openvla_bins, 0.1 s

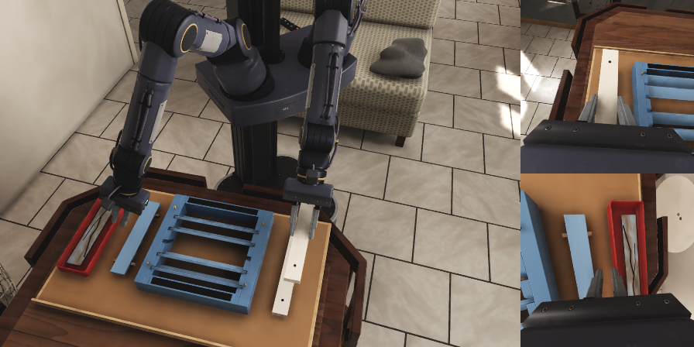R -368 121 1132, -33 70 63, -92 -39 -5, 16. L 98 138 1020, -14 98 12, -97 -16 17, 35. Base. Camera 1749, -2 -67 -74

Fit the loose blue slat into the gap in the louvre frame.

135 130 127 118 137 117 129 128 128 128 128 128 128 59 128 128 128
